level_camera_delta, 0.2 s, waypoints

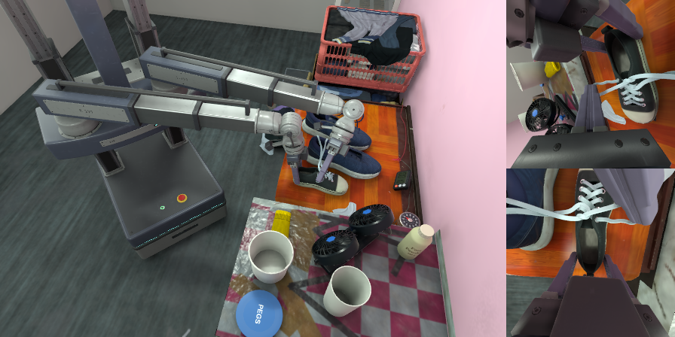R 156 880 642, 20 98 -5, -25 0 -97, 51. L 214 819 581, -39 72 -58, 38 70 61, 0. Camera 912, -1 80 61, 100 1 0

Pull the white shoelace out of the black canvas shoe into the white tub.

R501500500500500500491 L496503494482538469500
